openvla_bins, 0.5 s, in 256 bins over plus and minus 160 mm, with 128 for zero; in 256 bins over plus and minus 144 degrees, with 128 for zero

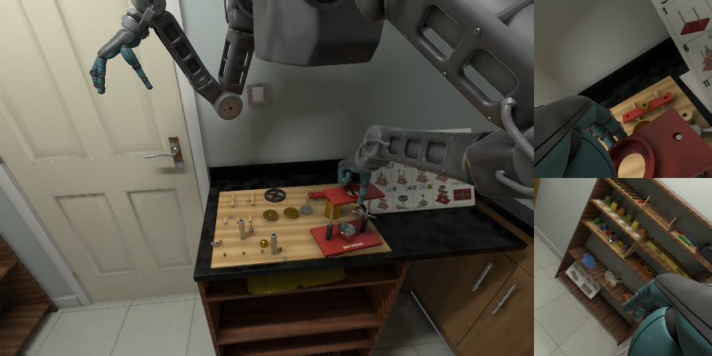R -382 -245 663, 2 86 52, -94 20 -29, 96, tips 15 -12 123, 21 106 124, 4 106 125, -13 107 122. L 249 39 718, 3 86 51, 25 49 -83, 68, tips 15 -5 124, 24 -88 125, 6 -88 125, -10 -43 56. Base. Camera 1465, -2 -86 -51

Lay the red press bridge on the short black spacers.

128 128 128 128 128 128 255 128 128 128 128 128 128 128 128 128 128 128 128 129 157 145 128 128 128 137 128 128 128 128 128 128 128 128 128 128 128 128 128 128 128
